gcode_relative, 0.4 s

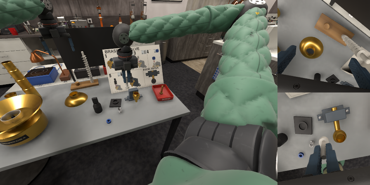R 529 -310 180, 0 1 -100, -36 -93 -1, 11. L 900 -112 281, 0 0 -100, 0 -100 0, 110. Camera 127 -59 475, 60 -50 -63, -64 -77 0

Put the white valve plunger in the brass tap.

T1 G91 G1 X-27.7 Y-29.8 Z-21.0 A0.0 B0.0 C0.0 S0.0
T2 G91 G1 X-0.1 Y0.5 Z0.2
